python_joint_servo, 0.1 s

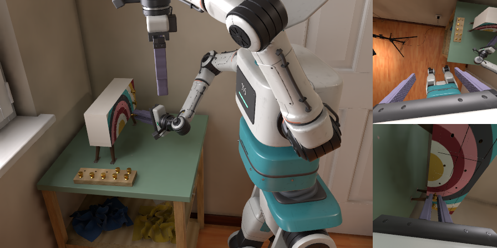R joints 43 68 -92 107 -26 -92 31, 481 -533 886, 69 -71 -12, 15 -2 99, 16. L joints 152 9 -114 75 -29 99 -123, 372 28 1275, 0 0 -100, 0 -100 0, 128. Torso joints 378. Base. Camera 386 891 1630, -7 -87 -49, -99 10 -4
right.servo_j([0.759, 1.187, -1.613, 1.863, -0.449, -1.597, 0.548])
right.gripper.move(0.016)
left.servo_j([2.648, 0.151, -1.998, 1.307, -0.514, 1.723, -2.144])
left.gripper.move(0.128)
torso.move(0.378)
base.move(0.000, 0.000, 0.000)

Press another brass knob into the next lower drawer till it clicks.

right.servo_j([0.732, 1.095, -1.566, 1.687, -0.447, -1.686, 0.660])
right.gripper.move(0.000)
